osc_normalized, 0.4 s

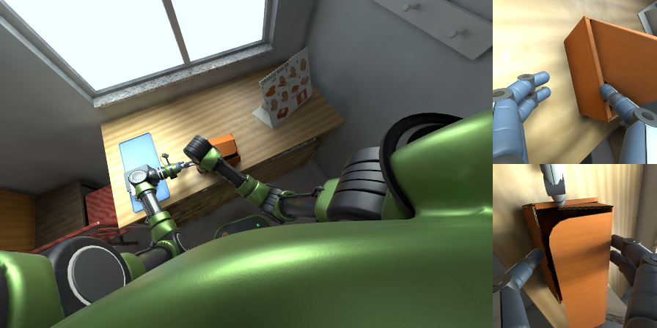R 492 71 929, 63 5 -77, 77 2 63, 86, tips 0 -51 145, 12 52 146, -12 52 147. L 528 175 846, 49 -53 -69, -26 -84 47, 66, tips 0 42 146, 12 -41 146, -12 -40 147. Base. Camera 87 -17 1645, 39 -12 -91, -29 -96 0

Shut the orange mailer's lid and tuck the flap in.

[-0.163, -0.008, -0.226, -0.021, 0.154, -0.001, -0.31, 0.000, 0.000, 0.000, 0.000, -0.006, -0.001, 0.000, -0.007, -0.001, 0.000, 0.000, 0.000, 0.000, 0.000, 0.000, 0.20, 0.000, 0.000, 0.000, 0.000, 0.000, 0.000, 0.000, 0.000, 0.000, 0.000, 0.000, 0.000]
